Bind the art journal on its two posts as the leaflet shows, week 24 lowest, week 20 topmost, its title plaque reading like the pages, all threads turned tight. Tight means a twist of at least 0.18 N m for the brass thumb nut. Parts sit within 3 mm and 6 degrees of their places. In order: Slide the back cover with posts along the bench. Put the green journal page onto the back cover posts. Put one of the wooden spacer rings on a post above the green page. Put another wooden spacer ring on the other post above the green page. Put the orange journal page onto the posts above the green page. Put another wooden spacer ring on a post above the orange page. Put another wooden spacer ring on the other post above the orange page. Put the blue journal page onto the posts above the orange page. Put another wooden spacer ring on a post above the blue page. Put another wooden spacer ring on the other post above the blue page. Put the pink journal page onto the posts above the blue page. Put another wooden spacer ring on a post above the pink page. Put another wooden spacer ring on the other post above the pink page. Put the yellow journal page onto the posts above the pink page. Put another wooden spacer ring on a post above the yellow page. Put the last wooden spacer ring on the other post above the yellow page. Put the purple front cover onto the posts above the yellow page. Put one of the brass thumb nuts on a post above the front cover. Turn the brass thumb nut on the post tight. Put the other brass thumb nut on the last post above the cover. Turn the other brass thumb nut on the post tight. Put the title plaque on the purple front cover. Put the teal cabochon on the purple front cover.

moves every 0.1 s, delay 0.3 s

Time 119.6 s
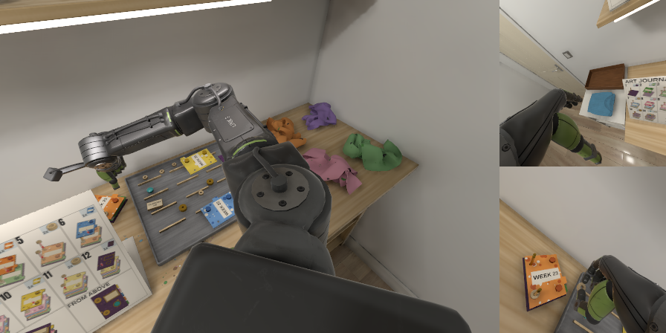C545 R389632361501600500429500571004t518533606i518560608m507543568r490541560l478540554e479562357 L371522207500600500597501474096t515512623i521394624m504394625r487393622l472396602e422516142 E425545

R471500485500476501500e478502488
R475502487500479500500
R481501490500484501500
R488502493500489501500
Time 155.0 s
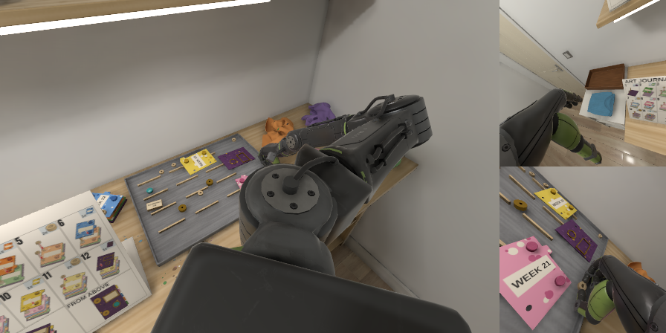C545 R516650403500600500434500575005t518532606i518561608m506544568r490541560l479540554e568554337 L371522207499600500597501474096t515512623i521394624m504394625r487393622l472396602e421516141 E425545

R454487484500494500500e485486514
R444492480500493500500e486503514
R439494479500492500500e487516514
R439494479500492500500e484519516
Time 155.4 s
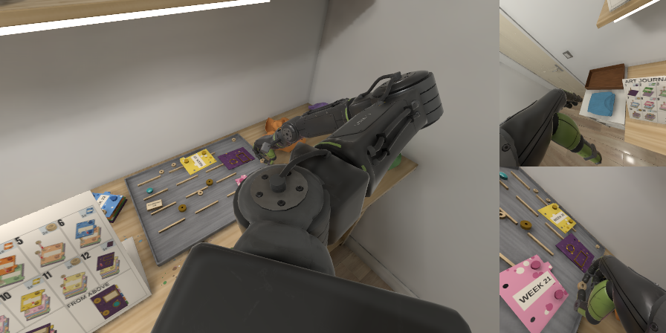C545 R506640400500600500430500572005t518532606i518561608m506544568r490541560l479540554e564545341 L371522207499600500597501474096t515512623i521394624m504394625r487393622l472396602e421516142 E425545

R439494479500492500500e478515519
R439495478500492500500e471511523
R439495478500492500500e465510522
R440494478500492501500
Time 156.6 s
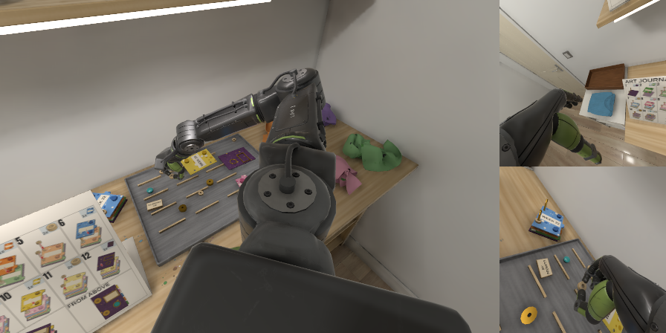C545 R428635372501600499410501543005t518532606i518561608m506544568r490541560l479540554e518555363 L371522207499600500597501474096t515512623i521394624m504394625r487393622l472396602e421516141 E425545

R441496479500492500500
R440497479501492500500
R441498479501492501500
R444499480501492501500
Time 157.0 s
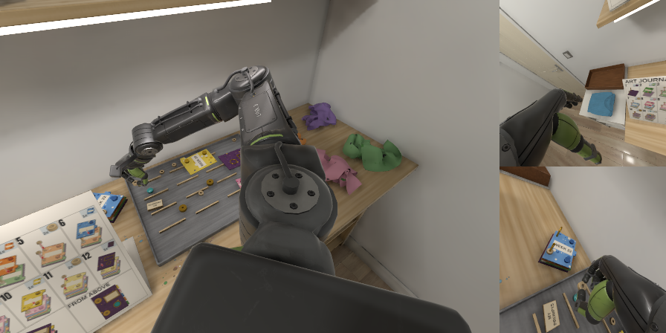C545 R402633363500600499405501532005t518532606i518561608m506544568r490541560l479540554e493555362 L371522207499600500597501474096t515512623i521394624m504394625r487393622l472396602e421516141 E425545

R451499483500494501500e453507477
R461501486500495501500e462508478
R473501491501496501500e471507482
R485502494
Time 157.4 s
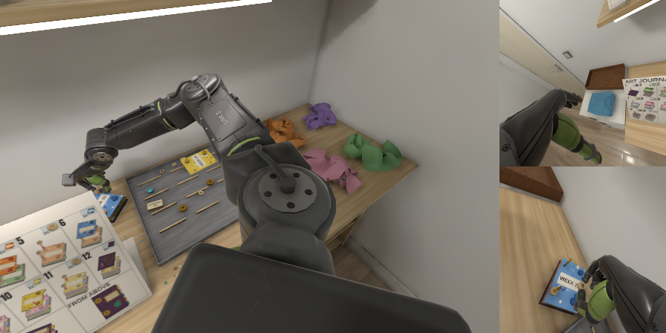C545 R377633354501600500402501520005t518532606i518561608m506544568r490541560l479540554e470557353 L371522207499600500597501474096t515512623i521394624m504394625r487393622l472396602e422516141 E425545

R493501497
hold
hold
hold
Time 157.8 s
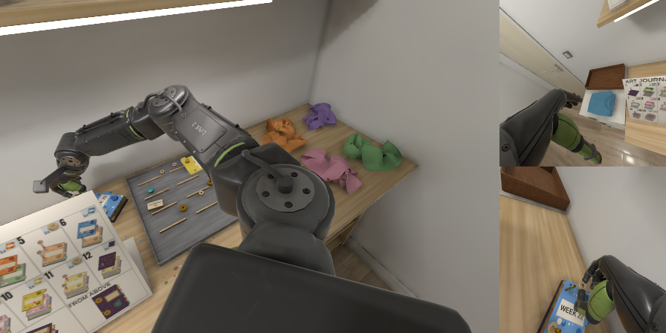C545 R367635351500600500401500516005t518532606i518561608m506544568r490541560l479540554e463559348 L372522207499600500597501474096t515512623i521394624m504394625r487393622l472396602e422516141 E425545

hold
hold
R502498500
hold
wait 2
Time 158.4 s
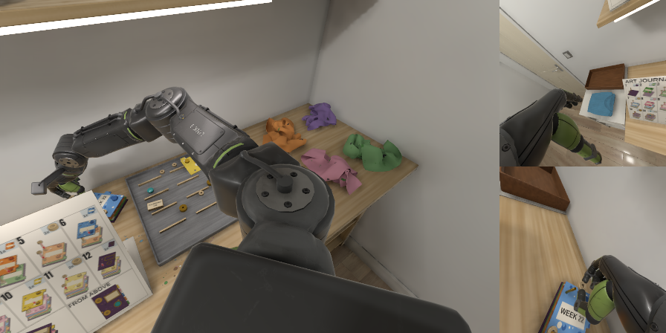C545 R366635351500600500401500516005t518532606i518561608m506544568r490541560l479540554e462559348 L372522207500600500597501474096t515512623i521394624m504394625r487393622l472396602e422516141 E425545

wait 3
R502500497500499500500
R503502495
R503502495
R502502496
R502501497
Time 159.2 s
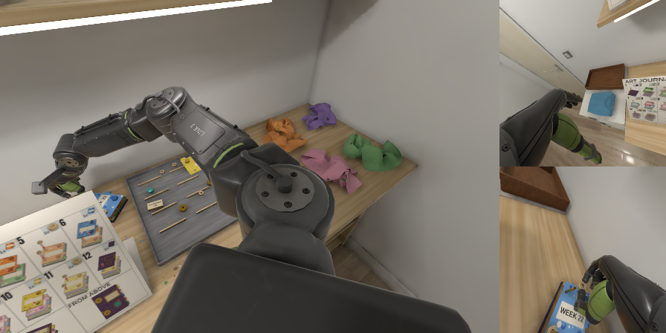C545 R367635350500600500401500515005t518532606i518561608m506544568r490541560l479540554e463559348 L372522207500600500597501474096t515512623i521394624m504394625r487393622l472396602e422516141 E425545

R501502498
R501503499
R501505499
R501508500
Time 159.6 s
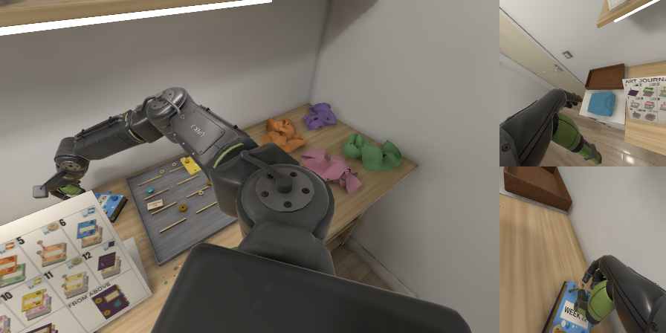C545 R367636349500600500401500515005t518532606i518561608m506544568r490541560l479540554e463560348 L372522207499600500597501474096t515512623i521394624m504394625r487393622l472396602e422516141 E425545

R501511499
R501515499
R501519499
R501515499
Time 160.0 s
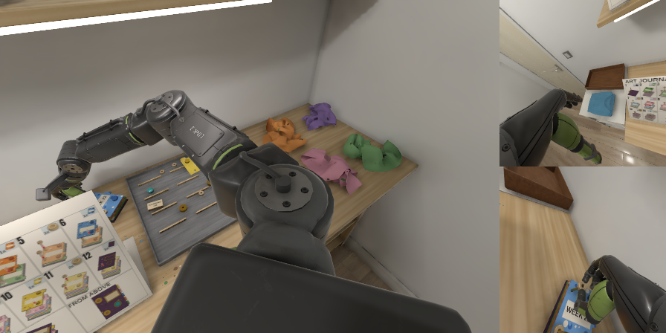C545 R367640349500600500401500515005t518532606i518561608m506544568r490541560l479540554e462562347 L372522207499600500597501474096t515512623i521394624m504394625r487393622l472396602e422516141 E425545

R501508499
R501504499
R502503499t500501500
Ri500499500
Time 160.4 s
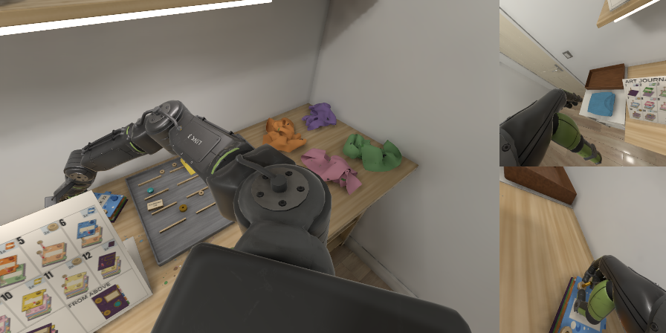C545 R367647349500600500401500515005t518532606i518561608m506544568r490541560l479540554e461566345 L372522207500600500597501474096t515512623i521394624m504394625r487393622l472396602e422516141 E425545

R501499500t500499500i500501500
Rt500497501i500503500
hold
Rt500498500
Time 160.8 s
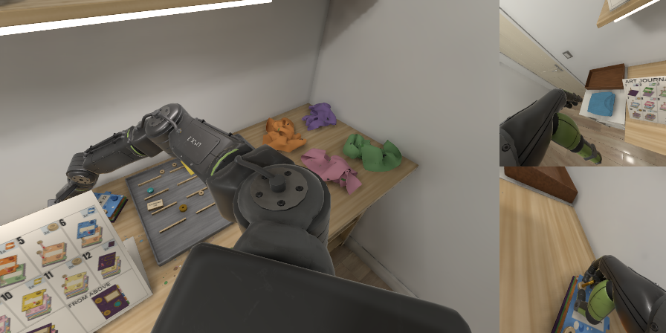C545 R367648349500600500401500515005t518532606i518561608m506544568r490541560l479540554e461567345 L372522207499600500597501474096t515512623i521394624m504394625r487393622l472396602e422516141 E425545

Ri500501500m500500502r500500502l500500502
Rt500500499m500500503
Rm500500504
Rm500500504r500500502l500500502
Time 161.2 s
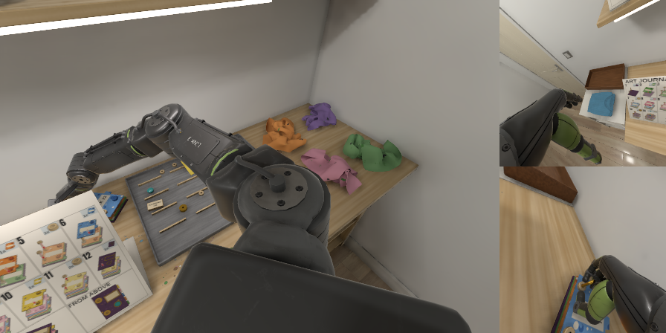C545 R367648349500600500401500515009t518529607i518563608m506544568r490541560l479540554e461567345 L372522207499600500597501474096t515512623i521394624m504394625r487393622l472396602e422516141 E425545

Rr500500502
R501496499m500500502r500500502
R501486499r500500502l500500501
R501473499r500500502
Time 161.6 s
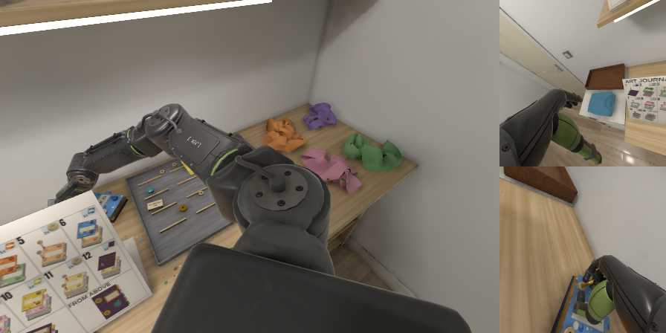C545 R367648349500600500401500515009t518529606i518564608m506544573r490541563l478540557e461567345 L372522207499600500597501474096t515512623i521394624m504394625r487393622l472396602e422516141 E425545

R503463499e506478508
R506459501t500499500i500502500l501499501e507475509
R515466507e516481513
R526476514499501500500
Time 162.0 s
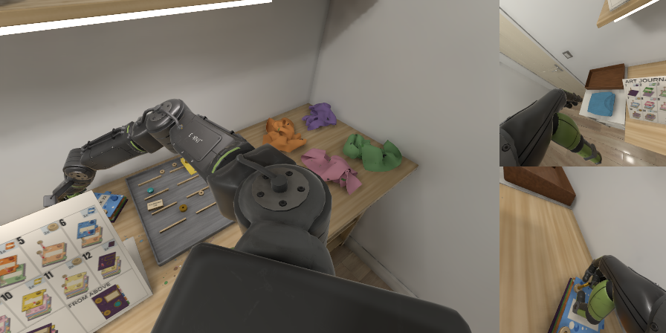C545 R367641349500600500401500515009t518529606i518564608m506544574r490541565l478540558e463561348 L372522207500600500597500474096t515512623i521394624m504394625r487393622l472396602e422516141 E425545

R541490521
R551498527499501501500
R559506530499501501500
R561507529499501501500
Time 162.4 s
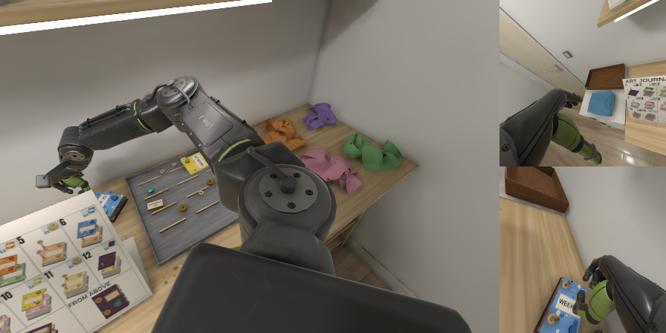C545 R375628354500600500401500516011t518529606i518566608m506544574r490541566l479539559e475554356 L372522207500600500597500474096t515512623i521394624m504394625r487393622l472396602e422516142 E425545

R562507527499501501500e555498512
R562507525499501501500
R563508522499502501500
R565508520
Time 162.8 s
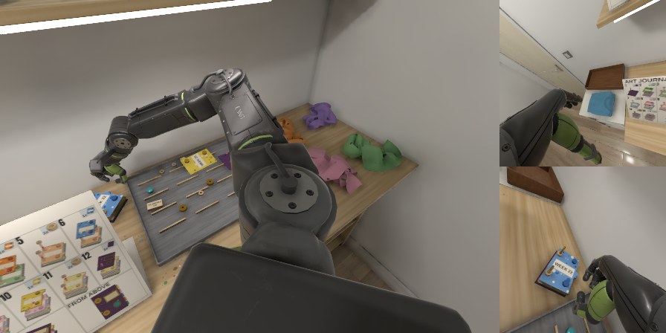C545 R399631366498600499402498517011t518528606i518566608m506544574r490541566l479539559e499554363 L371522207499600500597501474096t515512623i521394624m504394625r487393622l472396602e422516141 E425545

R565507517499501501500
R566507514499501501500
R566507511499502501500
R566507509
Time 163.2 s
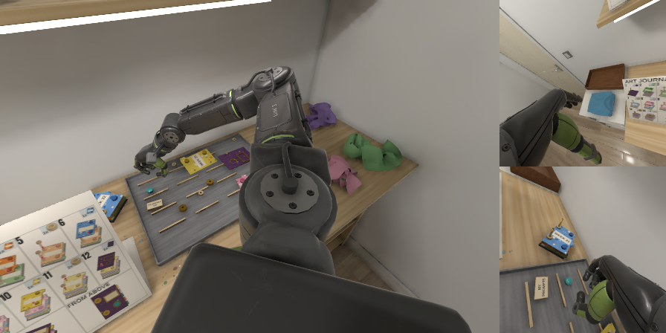C545 R426634377496600498402496520011t518529606i518566608m506544574r490541566l479539559e524555362 L371522207500600500597501474096t515512623i521394624m504394625r487393622l472396602e421516141 E425545

R567508506499501500500e549501477
R567508505499501501500e548509473
R564507502499501501500e548512468
R560507501499501501500
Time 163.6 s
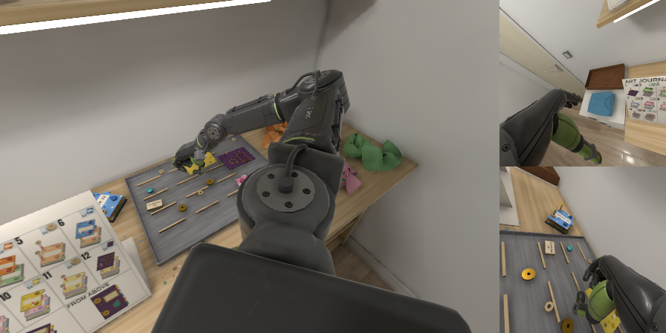C545 R454638382494600497403495522011t518528606i518566608m506544574r490541566l479539559e546554354 L371522207499600500597501474096t515512623i521394624m504394625r487393622l472396602e421516141 E425545

R551507499
R540506499
R526505500500500500500
R514503500
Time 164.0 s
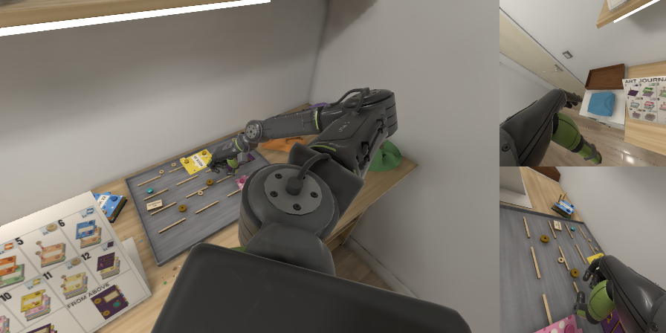C545 R481642384492600496403493524011t518528606i518566608m506544574r490541566l479539559e563561341 L371522207499600500597501474096t515512623i521394624m504394625r487393622l472396602e421516141 E425545

hold
hold
R500499499
R500499499500501500500
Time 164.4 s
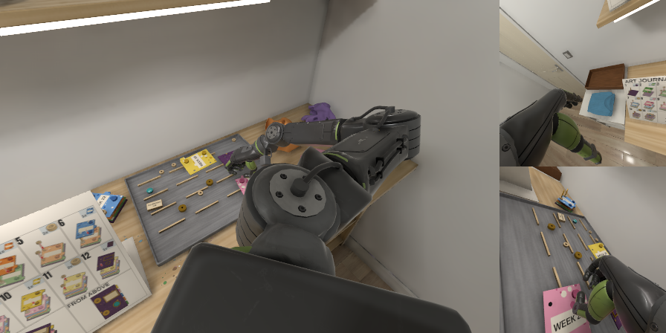C545 R491644384492600496403493524011t518528606i518566608m506544574r490541566l479539559e567564336 L371522207499600500597501474096t515512623i521394624m504394625r487393622l472396602e421516142 E425545

hold
hold
hold
hold
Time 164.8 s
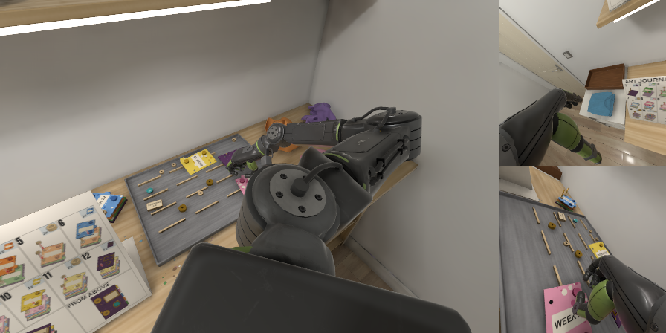C545 R491644384492600496403493525011t518528606i518566608m506544574r490541566l479539559e567563336 L371522207499600500597501474096t515512623i521394624m504394625r487393622l472396602e421516141 E425545

hold
R499498499
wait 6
R501505499
R501511500
R500513500
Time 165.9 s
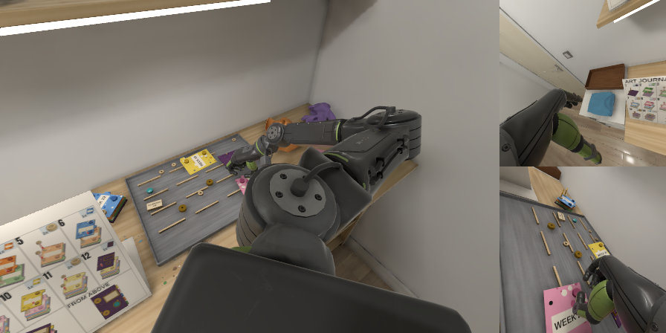C545 R491644384492600496403493525011t518528606i518566608m506544574r490541566l479539559e567563337 L371522207499600500597501474096t515512623i521394624m504394625r487393622l472396602e421516142 E425545

R500511499
R500509499
R500506499
R500503499
